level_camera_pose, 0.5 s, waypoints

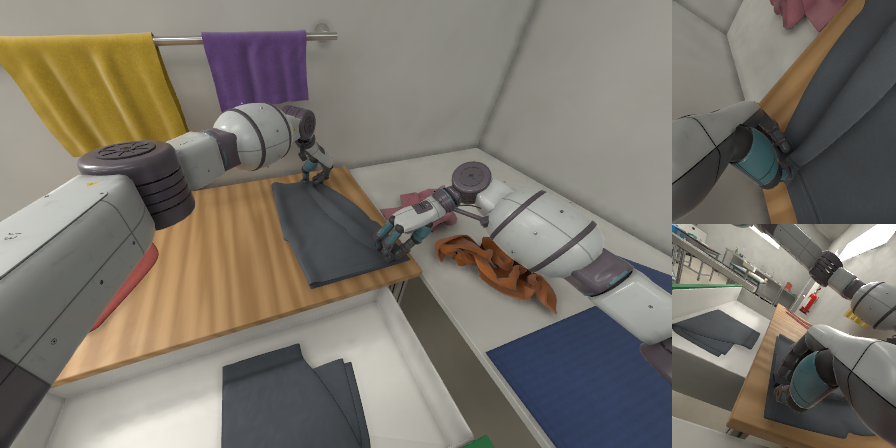R 152 487 426, -31 95 -10, -92 -32 -21, 17, tips 22 41 153, 30 78 154, 6 79 154. L -92 488 790, -39 90 20, -86 -28 -42, 20, tips 21 -39 153, 29 -79 154, 6 -80 154. Base. Head 0 42. Camera 674, 0 67 74, 100 0 0
R538622357469595490408468479017t500500500i500500500m500500500 L477622448461590520414472458020t500500500i500500500m500500500 B500500500 E500500

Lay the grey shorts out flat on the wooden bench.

R539621357483598495404483477027t500494500i500504500m500503500 L478621448476595521411487456026t500504500i500497501m500498500
